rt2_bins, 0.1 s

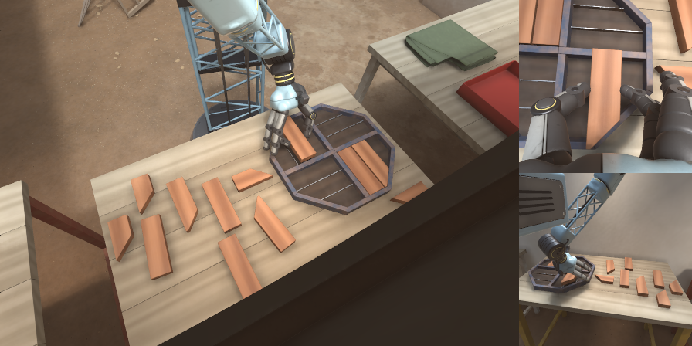R 490 140 866, 56 14 -82, 25 -97 1, 49, tips 0 -37 176, 30 99 175, 0 35 178, -30 99 175. Base. Camera 983 -105 1586, -47 12 -88, 22 97 1

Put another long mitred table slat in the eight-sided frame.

0 127 128 127 128 128 128 198 128 128 128 128 128 128 128 128 128 128 128 128 128 128 128
